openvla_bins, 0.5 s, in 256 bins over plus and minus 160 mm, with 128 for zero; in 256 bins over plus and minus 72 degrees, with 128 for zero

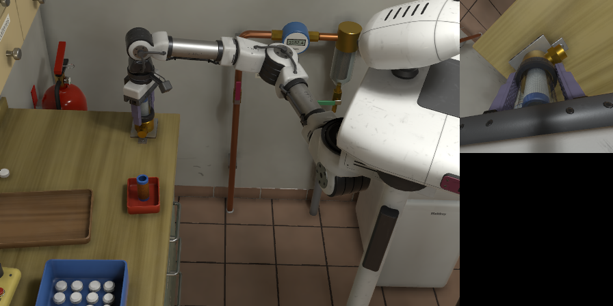R -234 -107 1701, -4 73 68, -41 61 -68, 58. Base. Camera 1142, 4 -73 -68

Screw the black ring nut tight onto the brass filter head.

128 128 129 123 205 201 112 128 128 128
